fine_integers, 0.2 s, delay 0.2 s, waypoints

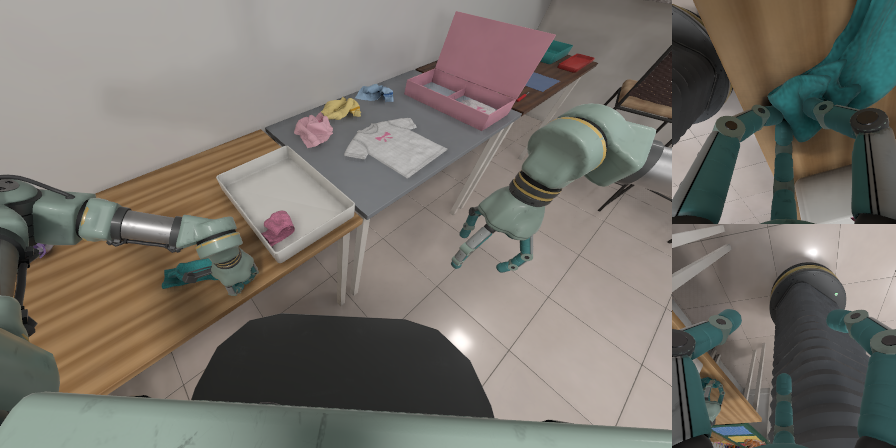R 377 -259 1000, -10 14 -98, -99 -6 10, 89, tips 0 -53 147, 46 26 146, -46 26 147. L 385 272 797, 7 12 -99, 52 84 14, 16, tips 0 29 146, 8 -5 147, -8 -5 147. Base. Head 3 52. Camera 101 3 1426, 62 3 -79, 5 -100 0
37685,-25868,99971,-22435,21373,2718,8949,0,-5284,14676,4555,2638,14639,-4572,2631,14682,38488,27236,79710,8524,29756,2040,1605,0,2899,14640,833,-464,14676,-816,-495,14668,0,0,0,490,9002

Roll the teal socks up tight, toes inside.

37761,-25871,99926,-22423,21386,2745,9000,0,-5308,14677,4564,2695,14624,-4582,2688,14668,38858,27855,79710,8482,29603,2568,1127,0,2150,14643,825,-452,14677,-801,-492,14669,-17,17,0,483,9000
